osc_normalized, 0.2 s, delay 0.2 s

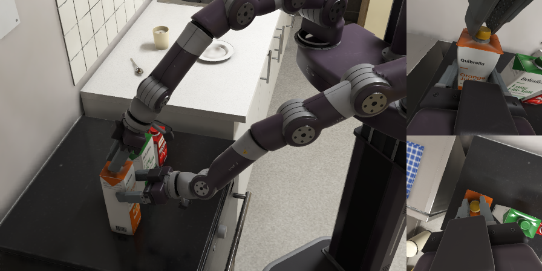R 705 -177 245, 50 -14 -85, -25 -97 1, 26. L 686 -162 161, 69 -67 -27, -69 -72 0, 68. Camera 957 729 1092, -38 -67 -64, -87 50 -1

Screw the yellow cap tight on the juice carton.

[0.000, -0.002, 0.005, -0.008, 0.000, -0.288, 0.64, 0.000, -0.001, 0.000, 0.000, 0.000, 0.000, -0.32]
